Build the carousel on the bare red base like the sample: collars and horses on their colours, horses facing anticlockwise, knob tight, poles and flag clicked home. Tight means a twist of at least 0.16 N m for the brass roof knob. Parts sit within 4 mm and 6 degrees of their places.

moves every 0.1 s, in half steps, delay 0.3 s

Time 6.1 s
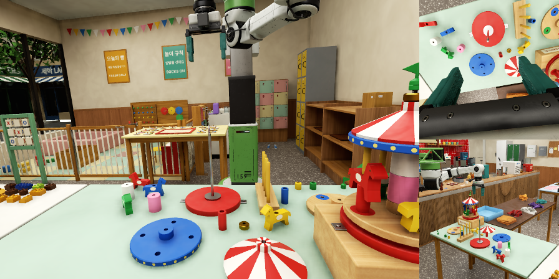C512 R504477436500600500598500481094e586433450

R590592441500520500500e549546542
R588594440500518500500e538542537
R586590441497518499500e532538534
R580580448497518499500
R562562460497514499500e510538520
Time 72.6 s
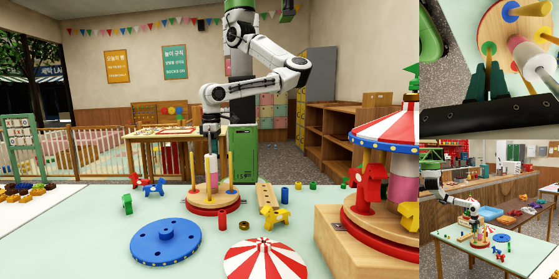C512 R503560453500600500477500403011e583485466

hold
hold
R500502500
R502494499
R502494499
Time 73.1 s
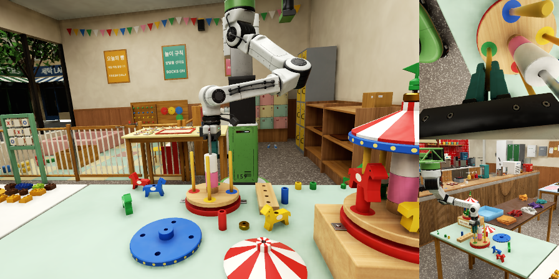C512 R503561454500600500477500403011e583486466

R500494500
hold
hold
hold
R500498500
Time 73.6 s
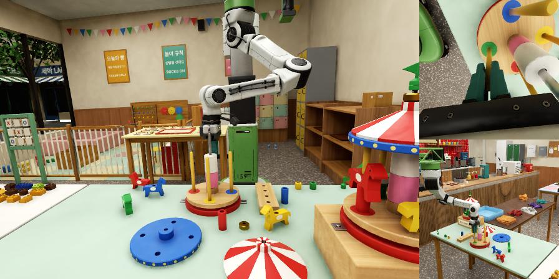C512 R503560453500600501477501403011e583485466

R500500500498500501511
hold
hold
R499500498
hold
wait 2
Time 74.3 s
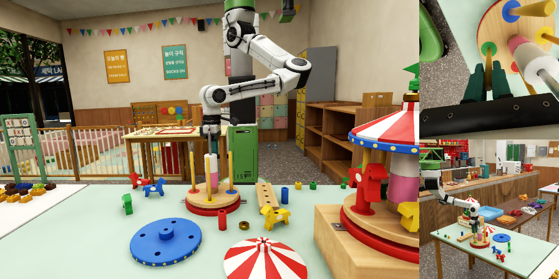C512 R503560453500600500477500403022e583486466

hold
R501476502
R501448502
R503428501499500498500
R512428500
R555462500498496494500
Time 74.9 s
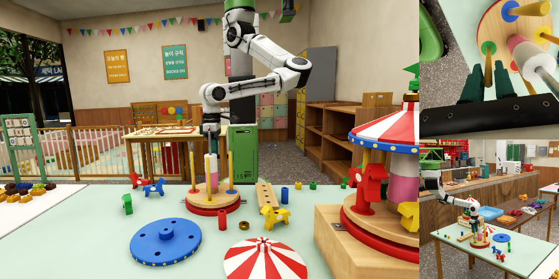C512 R503555453500600500477500403022e584484465

R600506499498492489500
R623536501498490487500e576478546
R624546500497490485500
R624550500497490485500
R624550500499490484520
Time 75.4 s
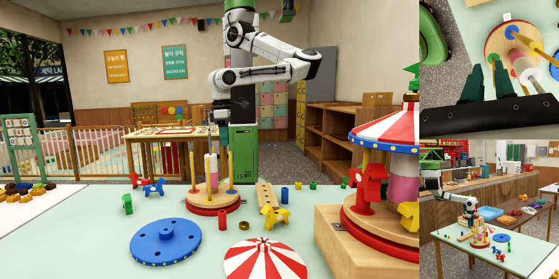C512 R520550453506600498482500402022e597477470

R624552500499490484500
R624554500499492484500
R623554501498492487500
R621554502498490487500
R623554501499490484500
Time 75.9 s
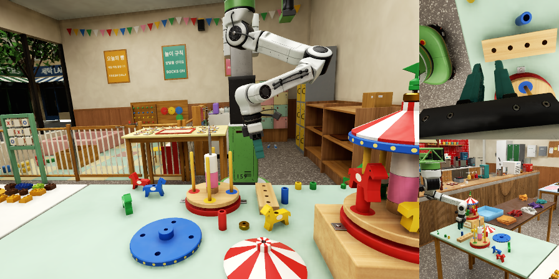C512 R553564453520598498490500400022e611473483

R620554501499490484500
R614552499500492486500
R604546502500492488500
R579534501499494491500
R552522502500496493500
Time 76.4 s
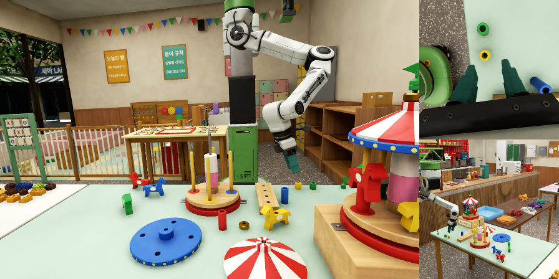C512 R585579453533594500499500400042e618472493

R524512501
R507504500
hold
hold
hold
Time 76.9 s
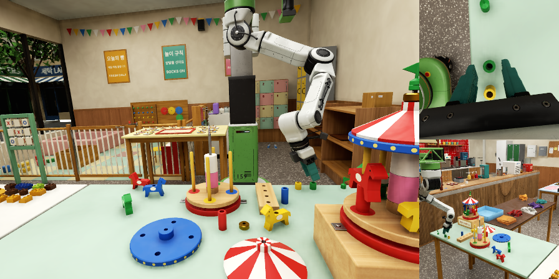C512 R598584453538593501502500400042e618474496

hold
R498498501
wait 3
R498516501
R498534501
R497544499
R500542500500500500460
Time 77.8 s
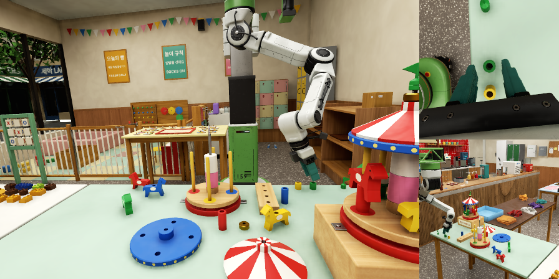C512 R597584453538593501502500400042e618474495

R498530501500500500460
R500514500498500501460
hold
R501500502500500500462
hold
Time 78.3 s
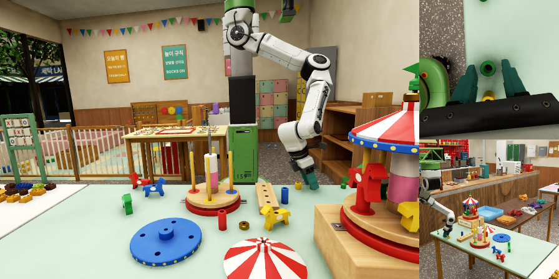C512 R597594453538593501502500400042e614480495

hold
hold
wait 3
R500476500
R496452501500502500500
R476436499500510500500
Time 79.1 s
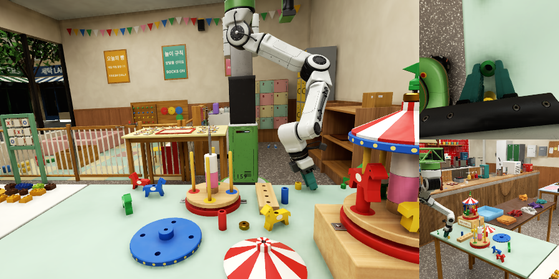C512 R597594453538593501502500400022e614480495

R451434498500518500500e512458478
R422432498502530499500
R400432501502540499500
R388436501500544500500
R386438501500546500500
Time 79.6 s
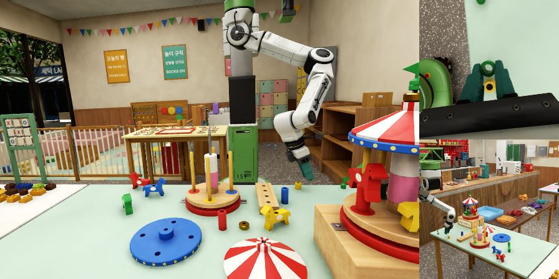C512 R590580453537593497493499400022e618471491

R385440499500546500500
R382442498500546500500
R380444499501546502500
R381446501500548500500
R381448501500548500500
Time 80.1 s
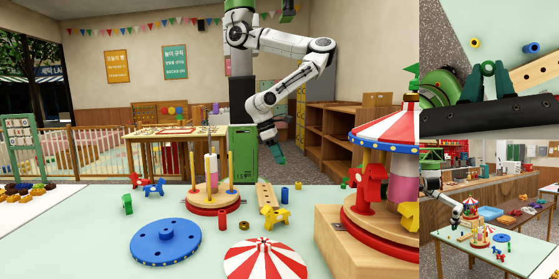C512 R560564453533593482453500412022e609466475

R380450499500548500500
R379450501500546500500
R379454501500546500500
R381462501500546500500
R391472502501542502500
